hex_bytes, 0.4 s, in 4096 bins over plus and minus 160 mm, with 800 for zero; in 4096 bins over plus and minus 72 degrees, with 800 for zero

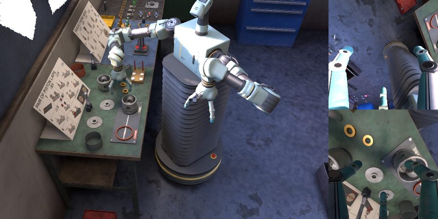R -248 1260 1344, -1 100 0, 26 0 -97, 108, tips 0 -62 146, 53 31 147, -53 31 147. L 204 1005 945, 0 100 0, -99 0 15, 142, tips 0 82 147, 71 -41 147, -71 -41 147. Base. Camera 1390, 1 73 68, 100 -2 0

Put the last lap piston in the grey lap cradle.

5403AE80B7FE808A1D3D98008008008008008008008008007FC8037FF800800800000800800800800800800800800800800800800
